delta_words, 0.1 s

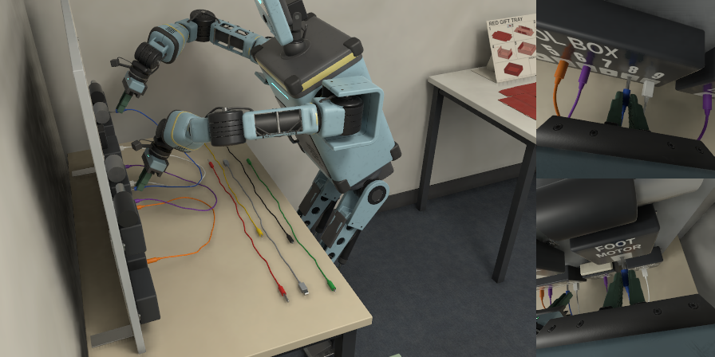R -530 753 1682, -55 81 -21, -35 0 94, 11. L -441 924 1450, -54 82 -21, -35 0 94, 12. Base. Camera 1007, -1 53 85, 100 3 0

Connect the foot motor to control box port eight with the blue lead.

R left 6 near 2 tipaway 0 close 11 L left 5 near 2 close 11 B500500500
